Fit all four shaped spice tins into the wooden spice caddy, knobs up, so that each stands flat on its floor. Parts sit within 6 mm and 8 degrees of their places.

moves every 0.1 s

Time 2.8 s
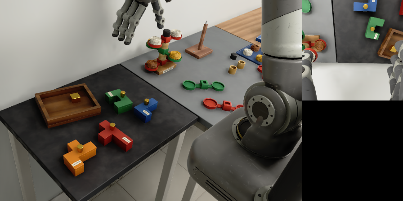C538 R507609485500600500429500429152t500408676i530590678m500590678r470590678e563506411

hold
Ri500503499r500503499
Ri500513494r500513494
Ri500520490r500520490
Ri500528483r500528483
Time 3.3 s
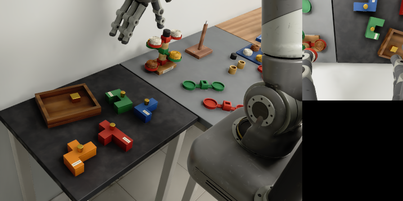C538 R507609485500600500429500429152t500408676i530606671m500590678r470606671e563506411

Ri500522485r500522485
Ri500512491r500512491
Ri500506495r500506495
Ri500503497r500503497
Rt500501500m500499500
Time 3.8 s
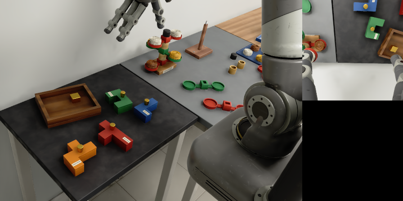C538 R507609485500600500429500429152t500407676i530623658m500590678r470623658e563506411

R499501498t500509500m500491500
R498502495t500512500m500488500
R494506486500501500500t500511499m500489499
R489512474500502500500t500509499m500490499
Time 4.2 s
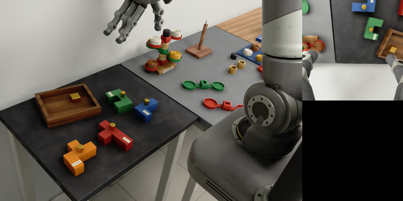C538 R506610483500600500429500430139t500417677i530621660m500580679r470621660e563506410

R485516465500503500500t500508500m500489500
R484518461500504500500t500507500m500488500
R483518460500503500500t500507500m500488500
R482519459500503500500t500507500m500488500
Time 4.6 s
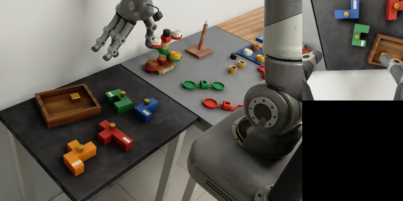C538 R499618465500600500425500434114t500427676i530621660m500564678r470621660e563504405

R482519459500503500500t500507500m500488500
R483519459500503500500t500508500m500488500
R483518459500503501500t500509500m500488500
R483518459499503501500t500509500m500488500
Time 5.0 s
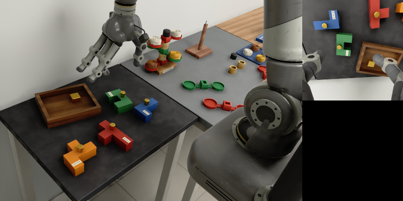C538 R491627446500600501422501438091t500435676i530621660m500550678r470621660e560504400

R483519460499503500500t500510499m500488500
R482520460500503500500t500510500m500488500
R483519459500503500500t500510500m500488500
R483518459500503501500t500509500m500488500
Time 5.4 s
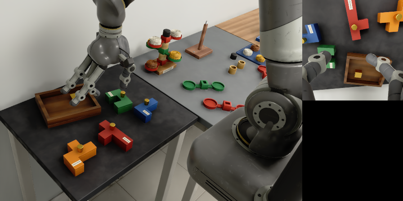C538 R484636428501600501419501442066t500446676i530621660m500536678r470621660e555505398

R483519459499503501500t500511500m500488500
R483519460499504500500t500512500m500495500
R483519460500504500500t500512500m500496500
R482518459500503501500t500512500m500498500
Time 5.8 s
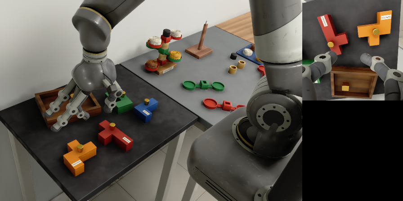C538 R477644410501600500415501447045t500458676i530621660m500526678r470621660e547507396

R484517461500502501500t500512500
R485516465500502501500t500512500
R489512474499502501500t500507498i500502498m500488496r500502498
R494507485499501500500t500504500i500504497m500499500r500504497
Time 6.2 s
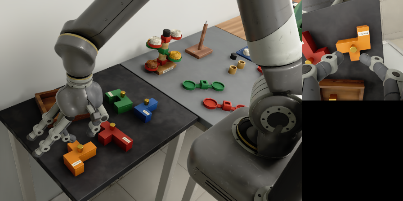C538 R471651395500600501414500449031t500470676i530621660m500524678r470621660e539511393

R497502494t500506498i500503497m500493498r500503497
R499501498t500502501i500504496m500506502r500504496
Ri500502498r500502498
hold
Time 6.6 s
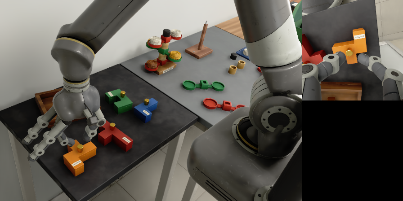C538 R470652392500600500414500450025t500474676i530624657m500522678r470624657e538511392

hold
R500501501
R500502501
R501507503
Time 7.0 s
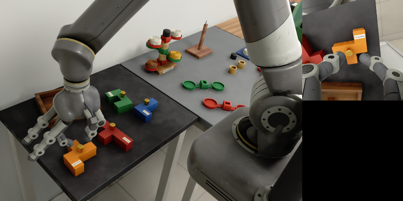C538 R470653393500600500414500450027t500474676i530625657m500524678r470625657e538511393

R501514505
R501518506
R501519505
R501514503
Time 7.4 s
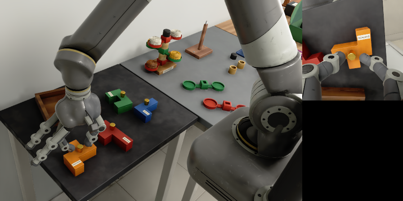C538 R470660395501600500414500450027t500474676i530625657m500524678r470625657e533514395

R500508501
R500503500
R500501500
hold
Rt500502500m500499500
Rt500506500m500495500
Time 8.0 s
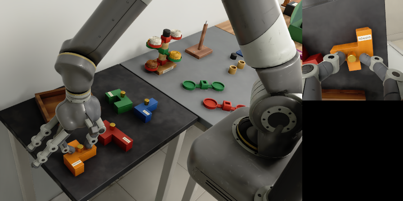C538 R470662395500600500414500450027t500474676i530625657m500524678r470625657e532516395

hold
Rt500506500m500495500
Rt500506500m500495500
Rt500506500m500495500
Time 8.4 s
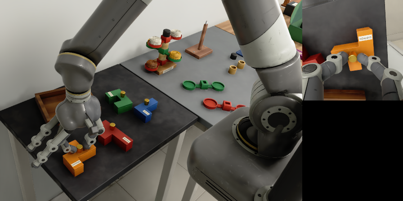C538 R470662395500600500414500450015t500480676i530625657m500519678r470625657e532516395

Rt500502499m500498499
Rt500510495i500496504m500485493r500496504
Rt500517491i500493506m500472486r500493506
Rt500522489i500493506m500466482r500493506
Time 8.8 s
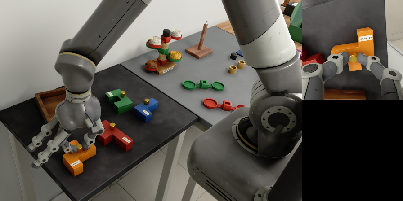C538 R470662395500600500414500450012t500482676i530623658m500517678r470623658e532516395

Rt500521490i500492506m500467483r500492506
Ri500492506r500492506
Ri500492506r500492506
Ri500492505r500492505
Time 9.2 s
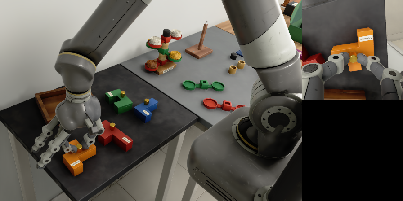C538 R470662395500600500414500450011t500483675i530612667m500517677r470612667e532516395

Ri500492505r500492505
Ri500492505r500492505
R499497502500501500500i500492505r500492505
R497492506
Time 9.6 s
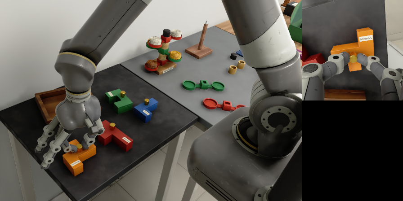C538 R470662395500600500413500450011t500483675i530603673m500517677r470603673e532515395

R492483518500502501500
R486473531500503501500
R480472542499504500500
R477481547499505500500
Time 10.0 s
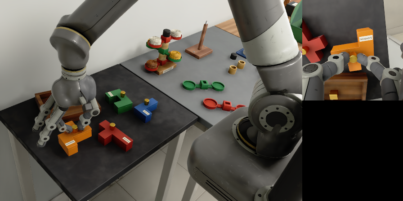C538 R464652407499600499411499454011t500483675i530599675m500517677r470599675e535514399

R476491549499506501500
R477497549500506501500
R477499550500505501500
R477500549500505501500
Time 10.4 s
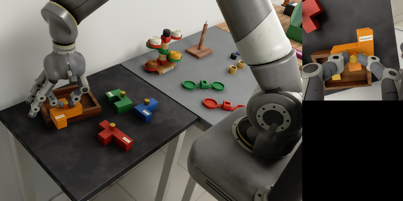C538 R453649429499600498408498462011t500483675i530599675m500517677r470599675e530521409

R480502542500505501500
R485504532500503501500
R491505519500502501500
R497507508
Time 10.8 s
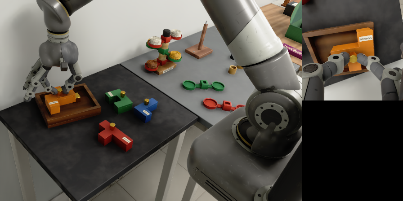C538 R445651444498600497406497467011t500483675i530599675m500517677r470599675e525528416

R499505501501500501500
R500502499
hold
hold
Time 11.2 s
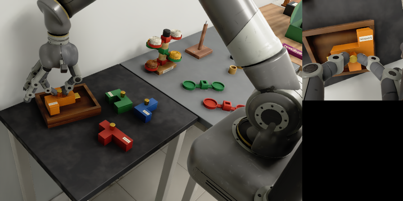C538 R445652444497600498406497467011t500483675i530599675m500517677r470599675e524529416

hold
R500501500
R500502500500500501500
R500504500
R500504500
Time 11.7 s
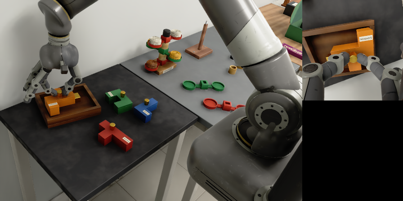C538 R445653444496600498406496467011t500483675i530599675m500517677r470599675e524529416

R500504500
R500504500
R500505500
R500505500
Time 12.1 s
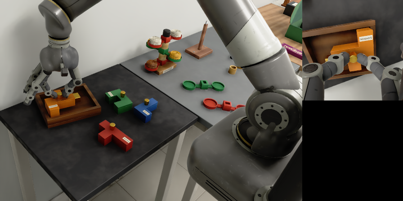C538 R445656444496600498406496467011t500483675i530599675m500517677r470599675e524530417

R500505500
R500504500
R500504500
R500505500
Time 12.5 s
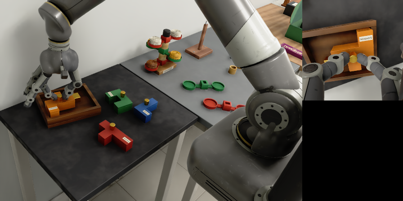C538 R445658444496600498406496467011t500483675i530599675m500517677r470599675e523531417

R500505500
R500504500
R500503500
hold
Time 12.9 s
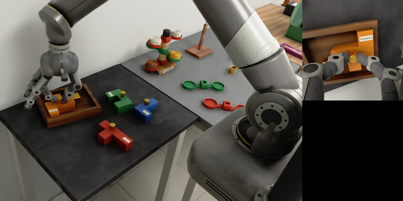C538 R445660444496600498406496467010t500483675i530599675m500517677r470599675e522532417

hold
Rt500514494m500475489
Rt500504499m500492498
Rt500499500m500501500
Rt500498500m500502500
Rt500497500m500503500
Rt500495500i500502499m500504500r500502499
Rt500493500i500513492m500505500r500513492
